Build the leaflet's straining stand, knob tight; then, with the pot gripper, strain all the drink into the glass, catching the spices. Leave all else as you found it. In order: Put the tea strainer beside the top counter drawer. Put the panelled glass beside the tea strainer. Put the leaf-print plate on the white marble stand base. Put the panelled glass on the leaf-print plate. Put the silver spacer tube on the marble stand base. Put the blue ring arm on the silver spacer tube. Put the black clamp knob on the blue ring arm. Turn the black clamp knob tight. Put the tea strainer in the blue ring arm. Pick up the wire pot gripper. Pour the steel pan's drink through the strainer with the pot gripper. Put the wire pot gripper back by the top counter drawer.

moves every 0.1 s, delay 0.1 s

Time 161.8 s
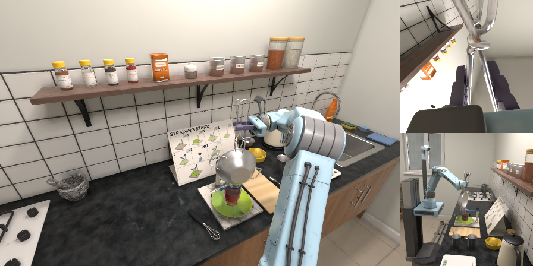C528 R531574405401501489511494401028e561551335

hold
hold
R501499499499500500500
hold
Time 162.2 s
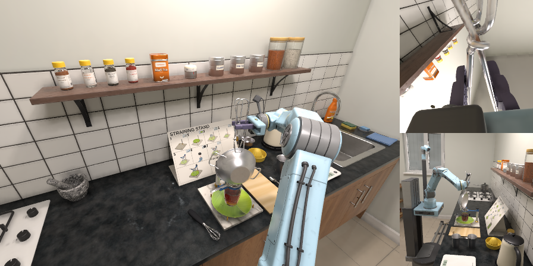C528 R531574406401501489511492401028e560552337

hold
R500500503498501499500
R500500506496501499500
R499501508496500500500
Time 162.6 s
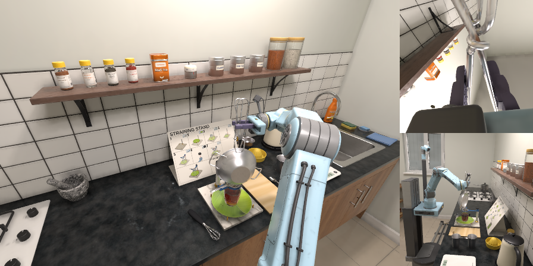C528 R531574407401502489510490401027e560552337

R499501508496500500500
R499501507496500500500
R500500507496500500500
R500500507495500500500
